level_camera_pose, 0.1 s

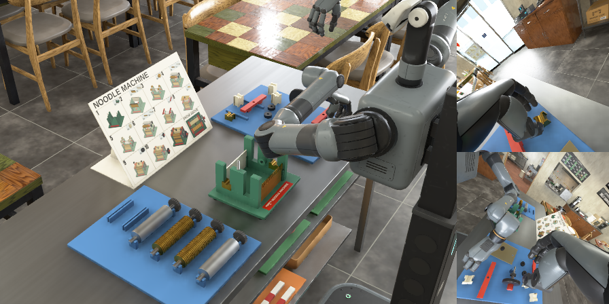R 331 827 1844, 1 100 0, -82 0 -57, 32, tips 16 23 124, 26 71 125, 6 71 125, -15 71 121. L 378 1106 1699, 0 100 0, -86 0 -51, 33, tips 17 -22 123, 26 -71 125, 6 -72 124, -15 -72 121. Base. Camera 1172, 0 59 81, 100 0 0
R583707711501600500418500443032t500500500i500500500m500500500r500500500 L595776675500600500414500449033t500500500i500500500m500500500r500500500 B500500500

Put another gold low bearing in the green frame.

L594782675500600500414500449033
